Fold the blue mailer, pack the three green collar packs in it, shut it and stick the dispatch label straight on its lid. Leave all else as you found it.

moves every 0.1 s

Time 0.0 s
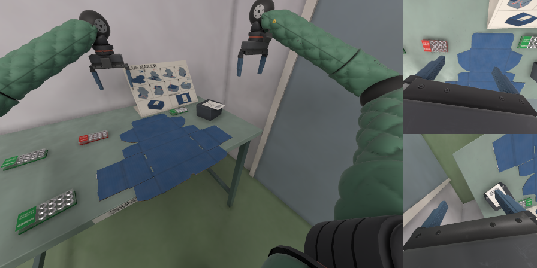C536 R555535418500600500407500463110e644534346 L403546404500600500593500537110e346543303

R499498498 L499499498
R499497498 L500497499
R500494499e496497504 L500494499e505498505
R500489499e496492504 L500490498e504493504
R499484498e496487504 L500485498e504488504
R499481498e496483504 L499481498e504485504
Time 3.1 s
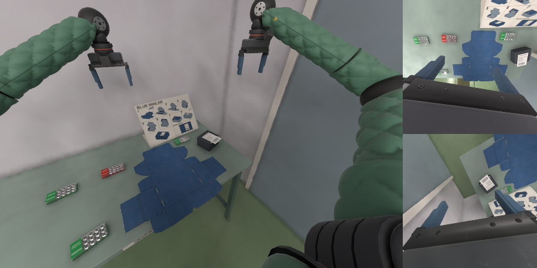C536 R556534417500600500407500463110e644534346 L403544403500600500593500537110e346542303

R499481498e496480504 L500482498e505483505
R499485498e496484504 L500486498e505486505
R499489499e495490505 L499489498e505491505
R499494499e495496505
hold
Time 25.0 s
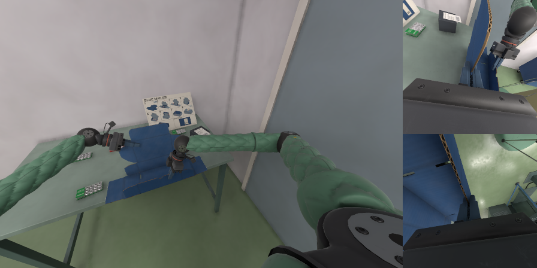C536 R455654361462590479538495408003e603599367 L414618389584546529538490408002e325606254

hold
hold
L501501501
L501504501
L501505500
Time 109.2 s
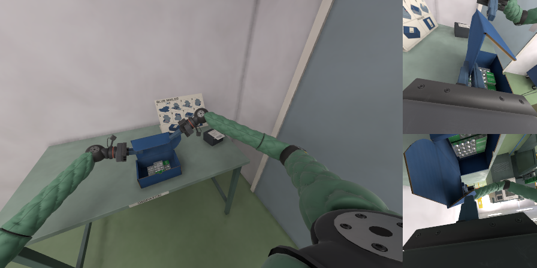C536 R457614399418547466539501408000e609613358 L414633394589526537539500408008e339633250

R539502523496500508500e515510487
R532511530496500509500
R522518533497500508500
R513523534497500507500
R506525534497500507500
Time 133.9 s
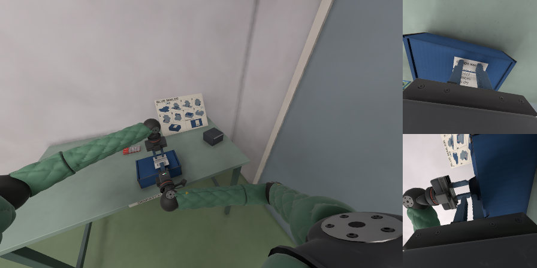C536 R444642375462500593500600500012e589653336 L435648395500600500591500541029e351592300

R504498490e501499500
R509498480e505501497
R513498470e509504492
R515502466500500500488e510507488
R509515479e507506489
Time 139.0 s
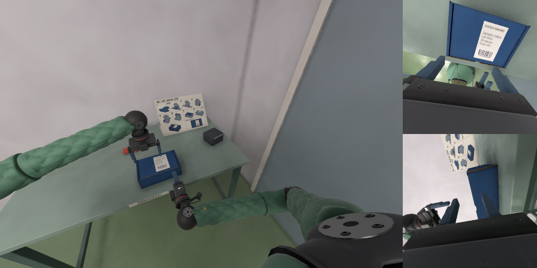C536 R466646361462500592499600500063e608651328 L429622369500600500591500541109e336585288

R547480500500500500540e546471499 L485477495
R543481500500500500537e542471498
R528487500e525480499
hold
hold
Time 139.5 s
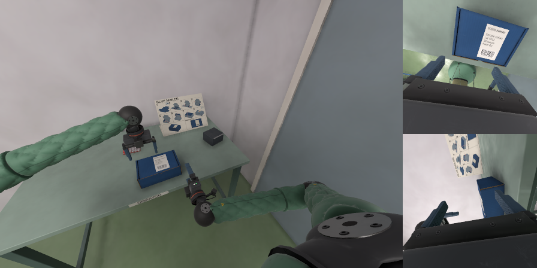C536 R480640361462500592499600500110e625639327 L427619369500600500591500541109e333582286

hold
hold
hold
hold
hold
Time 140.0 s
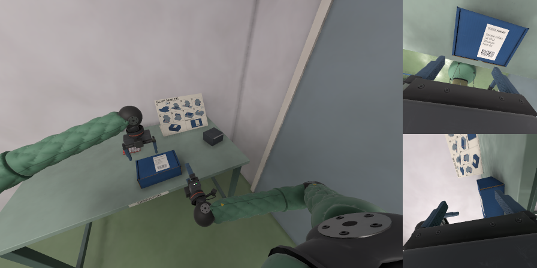C536 R480640361462500592499600500110e625640327 L427619369500600500591500541109e334582286

hold
hold
hold
hold
hold
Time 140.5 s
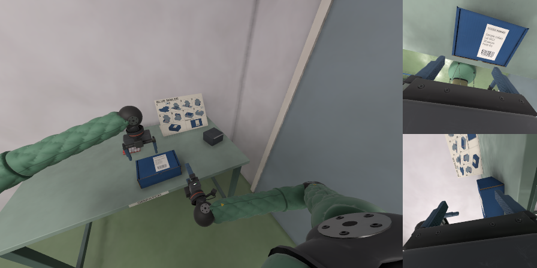C536 R480640361462500592499600500110e625640327 L427619369500600500591500541109e334582286

done
